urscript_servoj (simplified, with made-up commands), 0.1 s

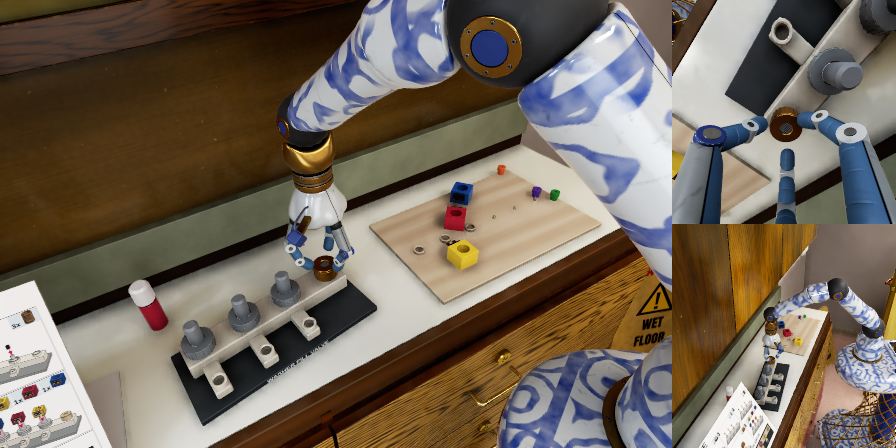R joints -15 38 -24 91 18 55 -6, 570 -14 83, 0 0 -100, 99 -15 0, 44, tips 0 -30 146, 29 9 147, -23 19 147. Torso joints 586. Base. Camera 198 358 562, 53 -58 -62, -78 -61 -9
servoj([-0.2668, 0.6684, -0.4209, 1.5810, 0.3111, 0.9573, -0.1027])
rq_move(176)
set_thumb([0.000, -0.030, 0.146])
set_index([0.029, 0.009, 0.147])
set_middle([-0.023, 0.019, 0.147])
set_torso([0.586])
set_base([0.000, 0.000, 0.0000])

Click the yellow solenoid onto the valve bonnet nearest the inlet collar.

servoj([-0.2412, 0.5992, -0.4155, 1.6257, 0.2759, 0.9730, -0.2429])
rq_move(169)
set_thumb([0.000, -0.033, 0.146])
set_index([0.031, 0.014, 0.147])
set_middle([-0.028, 0.019, 0.147])
set_base([0.000, 0.000, 0.0002])
